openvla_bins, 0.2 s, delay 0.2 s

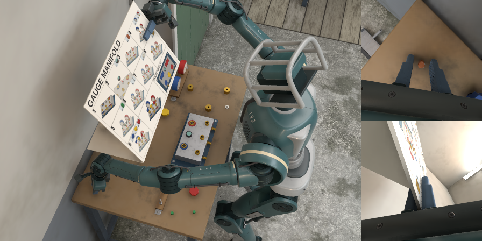R -118 -274 1527, -27 82 -51, 83 -7 -56, 3. L -354 277 1924, -28 56 78, -19 -83 52, 28. Base. Camera 1784, -1 -53 -85

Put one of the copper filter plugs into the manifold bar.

128 128 128 128 128 128 0 128 128 127 128 128 128 1 128 128 128
